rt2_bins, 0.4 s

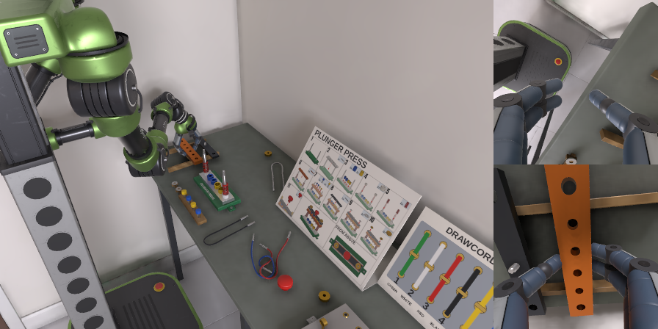R 415 258 812, 0 0 -100, -100 0 0, 30, tips 0 -23 144, 12 24 146, -12 24 146. L 218 250 810, 0 0 -100, 91 41 0, 33, tips 0 26 146, 12 -25 146, -12 -25 146. Base. Camera -43 -1072 1679, 39 72 -57, 87 -50 -4

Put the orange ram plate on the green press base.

0 128 128 137 128 128 128 224 128 131 127 128 125 127 128 125 126 128 128 128 128 128 128 189 128 128 128 128 128 128 128 128 128 128 128 128
